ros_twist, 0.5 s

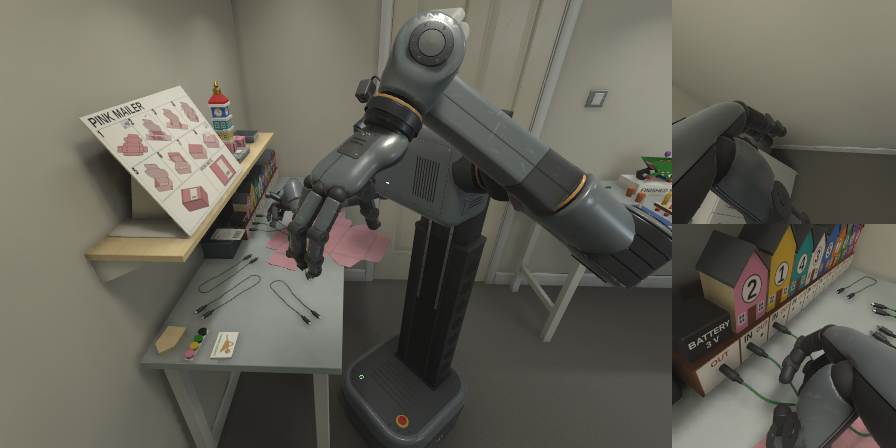R 276 -569 61, 42 -13 -90, -42 -91 -6, 11, tips 17 27 108, 26 65 109, 6 44 75, -13 40 67. L 557 240 523, 0 0 -100, -100 0 0, 96, tips 17 13 122, 29 -106 123, 6 -107 125, -18 -107 121. Base. Camera 769 509 743, -53 -68 -51, -79 61 0

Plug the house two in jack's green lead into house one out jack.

right_twist: {linear: {x: 0.004, y: 0.111, z: -0.004}, angular: {x: 0.00, y: -0.01, z: 0.69}}
right_gripper: {position: 0.011}
right_thumb: {thumb_x: 0.000, thumb_y: 0.000, thumb_z: 0.000}
right_index: {index_x: 0.000, index_y: 0.000, index_z: 0.000}
right_middle: {middle_x: 0.000, middle_y: 0.000, middle_z: 0.000}
right_ring: {ring_x: 0.000, ring_y: 0.000, ring_z: 0.000}
left_twist: {linear: {x: 0.000, y: 0.000, z: 0.000}, angular: {x: 0.00, y: 0.00, z: 0.00}}
left_gripper: {position: 0.096}
left_thumb: {thumb_x: 0.000, thumb_y: 0.000, thumb_z: 0.000}
left_index: {index_x: 0.000, index_y: 0.000, index_z: 0.000}
left_middle: {middle_x: 0.000, middle_y: 0.000, middle_z: 0.000}
left_ring: {ring_x: 0.000, ring_y: 0.000, ring_z: 0.000}
cmd_vel: {linear: {x: 0.000, y: 0.000}, angular: {z: 0.000}}
